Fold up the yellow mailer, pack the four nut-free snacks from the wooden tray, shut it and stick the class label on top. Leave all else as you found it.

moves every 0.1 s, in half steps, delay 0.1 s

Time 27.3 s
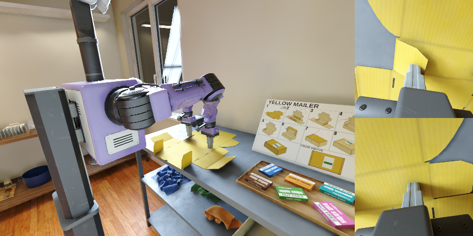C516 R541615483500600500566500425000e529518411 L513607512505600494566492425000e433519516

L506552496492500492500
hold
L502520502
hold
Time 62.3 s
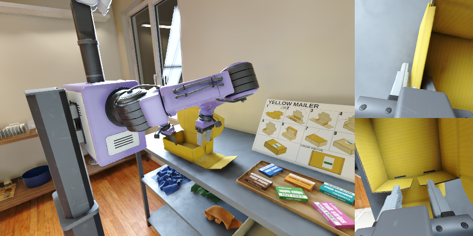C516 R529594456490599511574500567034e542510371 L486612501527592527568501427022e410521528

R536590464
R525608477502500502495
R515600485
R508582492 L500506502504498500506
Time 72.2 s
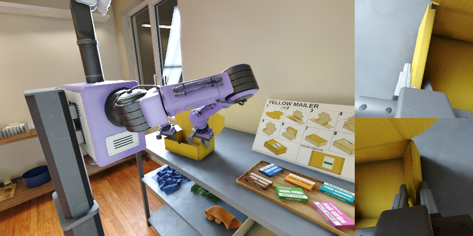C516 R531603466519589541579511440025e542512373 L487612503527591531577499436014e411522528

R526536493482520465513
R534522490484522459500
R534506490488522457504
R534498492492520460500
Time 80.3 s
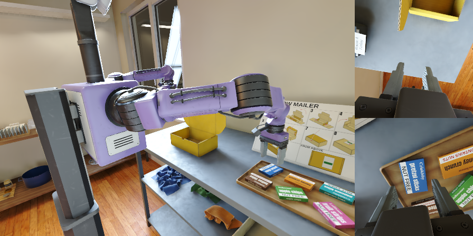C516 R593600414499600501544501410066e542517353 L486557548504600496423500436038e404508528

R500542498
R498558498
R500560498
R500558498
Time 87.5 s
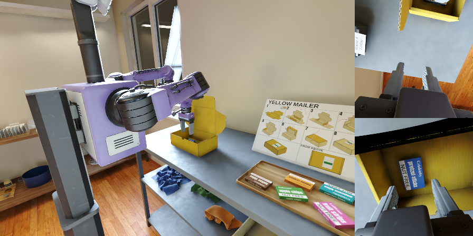C516 R509594502500600501564501423072e517516422 L486557548504600496423500436038e404508528

R588466379500492500507e588452385
R603488358498492502500e589468369
R608498350498492502506e581476358
R608500348498492500500e570488352
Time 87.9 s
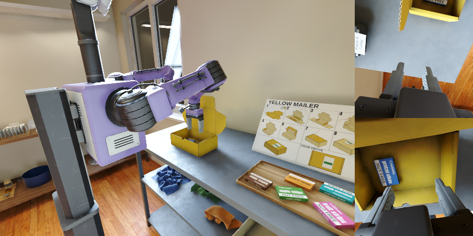C516 R522587484500600501567501425085e529507407 L486557548504600496423500436038e404508528

R608502348498490500506e558496349
R608504348498490500500e546506347
R608504346498488500503e534514346
R606508346498486500500
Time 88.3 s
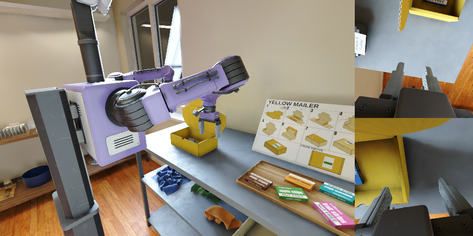C516 R539587461500600501570501429094e539505383 L486557548504600496423500436038e404508528

R606514344498482500500
R602520344498476500500e498530356
R600526342498472500500e491542364
R600528342498470500500e481544369
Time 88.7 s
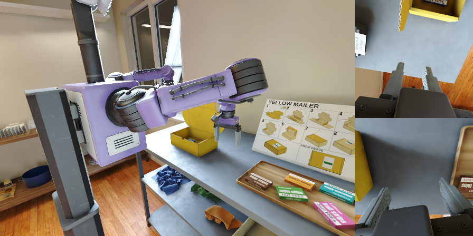C516 R555589437500600501577501436094e542508360 L486557548504600496423500436038e404508528

R600530342498468500500e474544379
R600532340498468500500e468542392
R598530343498468500500e465540404
R598530343498468498500e466540418
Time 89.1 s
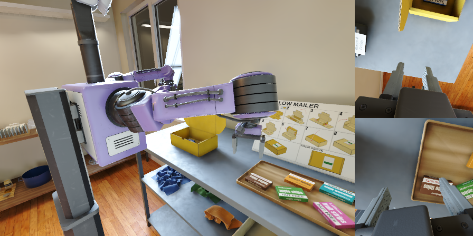C516 R570593413499600501587501450094e538515340 L486557548504600496423500436038e403508528

R598530343498468498500
R598530343498468498500
R592528351500470498500
R568520388500478500500
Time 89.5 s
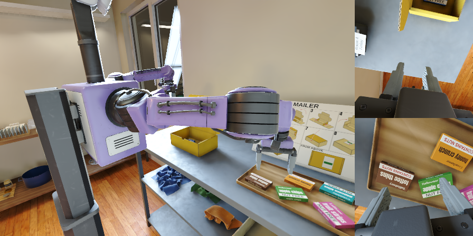C516 R585598389499600501594501466094e532521328 L486557548504600496423500436038e403508528

R539512436
R515504475498494500500
R504502494
hold
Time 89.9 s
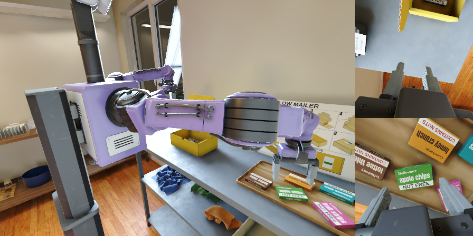C516 R592600378499600501596501474094e530522325 L486557548504600496423500436038e403508528

hold
R500532500
R500560500
R500580500
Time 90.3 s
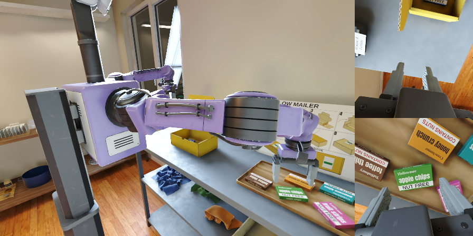C516 R592601378499600500597501474094e531522325 L486557548504600496423500436038e404508528

R500576500500500498497
R500554500
R498528500500500498497
hold
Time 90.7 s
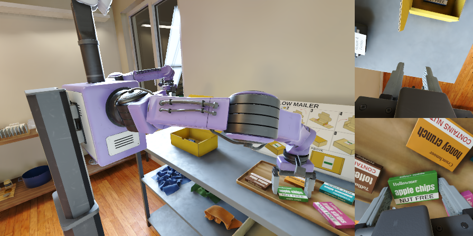C516 R592612378499600500597501474091e533523329 L486557548504600496423500436038e403508528

R500502498500500500497
R500500500
R500500500500500500497
R500500500
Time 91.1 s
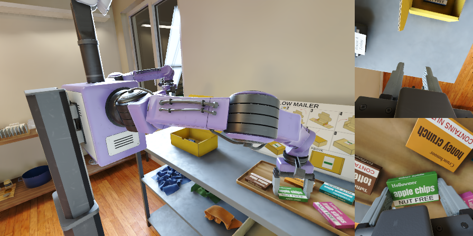C516 R592613378500600500596500474085e533523329 L486557548504600496423500436038e403508528

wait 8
R500470500
R498438502500498500500
R489412517502494500500
R474408537500486500500
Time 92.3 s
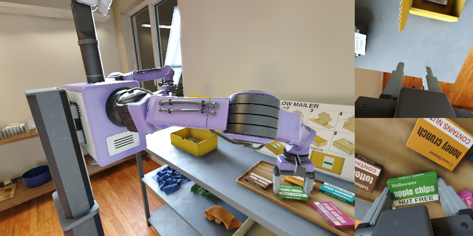C516 R592610378500600500597500474084e532523328 L486557548504600496423500436038e403508528

R452424577500474500500
R430444612500462500500
R415460637500454500500e524480541
R408470645500450500500e531480556
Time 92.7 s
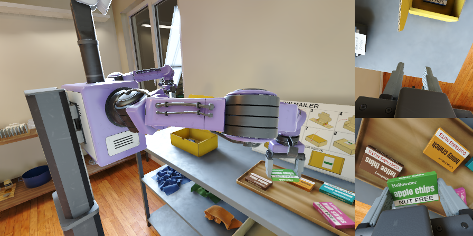C516 R586598387500600500599500485084e531521327 L486557548504600496423500436038e404508528

R404474645500450500500e534476568
R404476645500448502500e536476582
R404476647500450502500
R404476647500450502500
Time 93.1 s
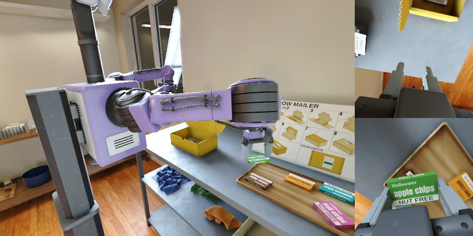C516 R572593410500600500599500512084e537517336 L486557548504600496423500436038e404508528

R406476647502450500500
R406478645502452500500e520474617
R404480645502456500500e515482623
R403486643502462500500e507488628
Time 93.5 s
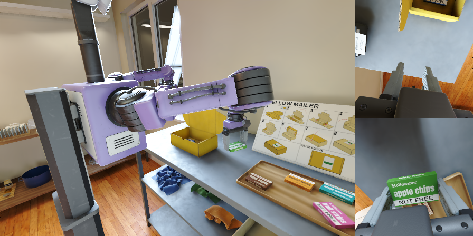C516 R558589433500600500593500538084e541512353 L486557548504600496423500436038e404508528

R403490643502470500500e497490636
R403498643502476500500e487494639
R403500643502482500500e476496643
R403502641502484502500e466504644
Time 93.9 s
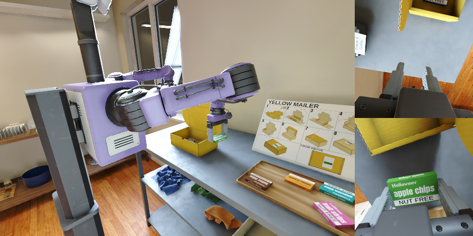C516 R543588455500600500584500554084e542510374 L486557548504600496423500436038e404508528

R403502641502486500500e455512641
R407504633502486500500
R431502598
R461502556
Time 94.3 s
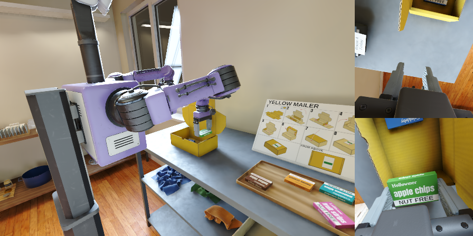C516 R528588477500600500579500562084e536511396 L486557548504600496423500436038e404508528

R487500523
hold
hold
hold
